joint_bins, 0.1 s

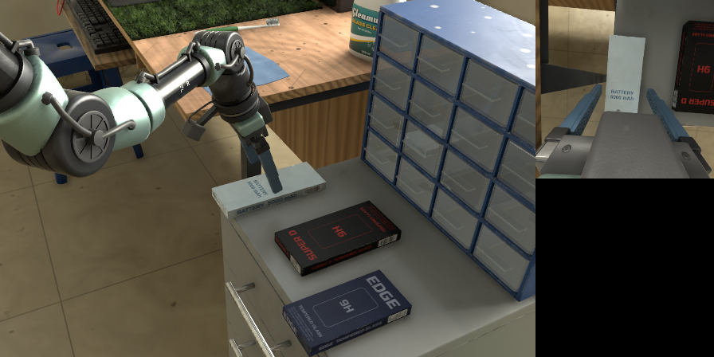R joints -27 24 -13 65 -5 -74 40, 502 266 56, 31 4 -95, 0 -100 -4, 80. Torso joints 564. Camera 169 -424 601, 36 72 -59, 90 -44 0

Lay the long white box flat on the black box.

128 131 128 119 128 134 129 255 128
